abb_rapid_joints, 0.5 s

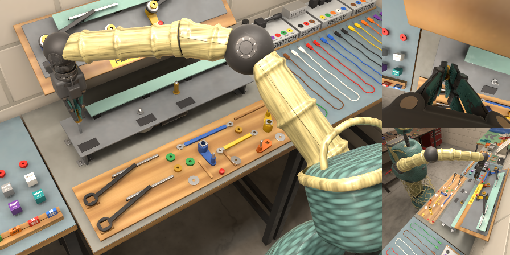R joints 121 0 51 62 -44 -77 49, 884 116 176, 1 -1 -100, -8 -100 1, 8. Torso joints 540. Camera -17 416 1120, 51 -42 -75, -61 -79 3
MoveAbsJ [121.4,0.3,50.9,61.8,-43.5,-77.0,49.2], vmax, fine, tool0;
g_MoveTo 8.1;
Set_torso [539.9];

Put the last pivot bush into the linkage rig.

MoveAbsJ [121.2,0.3,50.6,62.0,-43.6,-76.5,49.2], vmax, fine, tool0;
g_MoveTo 0.1;
